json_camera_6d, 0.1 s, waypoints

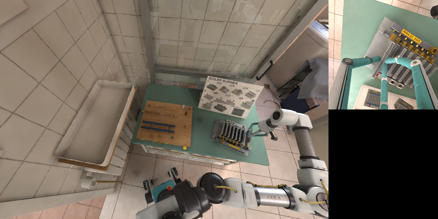R 626 184 897, 1 50 86, -91 -36 22, 6, tips 0 -12 199, 6 6 197, -4 6 197. Base. Camera 993, -1 -50 -86
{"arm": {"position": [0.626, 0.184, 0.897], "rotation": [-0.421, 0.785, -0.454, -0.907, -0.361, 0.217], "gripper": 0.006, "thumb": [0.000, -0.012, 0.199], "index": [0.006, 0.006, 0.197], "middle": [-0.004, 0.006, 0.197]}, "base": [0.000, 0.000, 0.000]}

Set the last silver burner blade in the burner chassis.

{"arm": {"position": [0.626, 0.184, 0.897], "rotation": [-0.411, 0.788, -0.458, -0.911, -0.358, 0.203], "gripper": 0.000, "thumb": [0.000, -0.002, 0.196], "index": [-0.001, 0.000, 0.194], "middle": [0.003, -0.002, 0.194]}, "base": [0.000, 0.000, 0.000]}
